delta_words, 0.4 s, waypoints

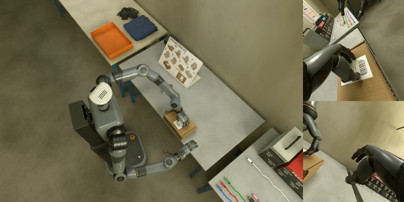R 244 1470 402, 64 64 42, 53 -77 36, 62, tips 17 8 123, 27 86 125, 6 86 124, -16 86 121. L 195 1544 614, -1 100 0, -69 0 72, 45, tips 17 -16 123, 26 -78 124, 6 -76 124, -15 -75 121. Base. Camera 2438, -3 88 47, 100 3 0

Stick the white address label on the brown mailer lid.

R right 1 down 1 close 1t500500500i500500500m500500500r500500500 L right 34 down 2 away 22 tipaway 0 close 6t500493500i500505500m500500501r500500500 B500500500
